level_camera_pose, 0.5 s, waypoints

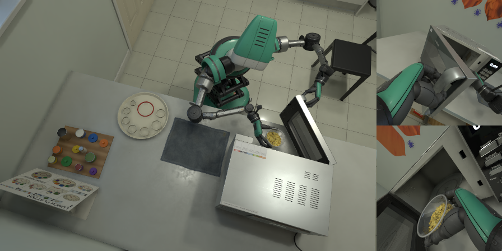R 492 1374 456, 88 20 -43, -44 -3 -90, 96, tips 15 -15 122, 21 104 125, 3 100 126, -13 98 122, -28 97 106. L 666 1304 662, -82 50 -28, -32 1 95, 22, tips 16 -32 123, 25 -65 126, 4 -71 126, -12 -68 122, -28 -61 109. Base. Camera 1522, 0 93 36, 100 0 0
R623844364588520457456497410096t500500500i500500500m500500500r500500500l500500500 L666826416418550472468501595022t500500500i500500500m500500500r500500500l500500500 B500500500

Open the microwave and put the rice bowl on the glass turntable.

R623842365588520457456497410087t501545504i500474505m501481500r501494500 L666825417417549473469501595007t503463481i495524491m500518494r501507498
